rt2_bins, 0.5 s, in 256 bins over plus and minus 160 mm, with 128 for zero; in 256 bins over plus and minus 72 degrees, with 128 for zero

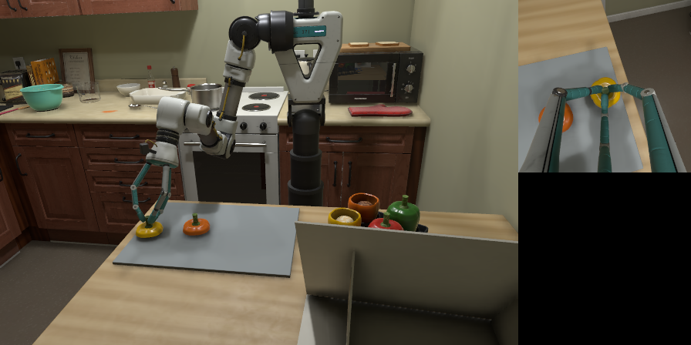R 525 -441 50, 52 -20 -83, -70 -66 -28, 10, tips 0 -10 199, 11 7 199, -9 5 198. Base. Camera 1356 -89 544, -91 -7 -40, -5 100 -4

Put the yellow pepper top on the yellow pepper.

0 131 175 171 128 128 136 255 128 128 128 128 128 128 128 128 128 128 128 128
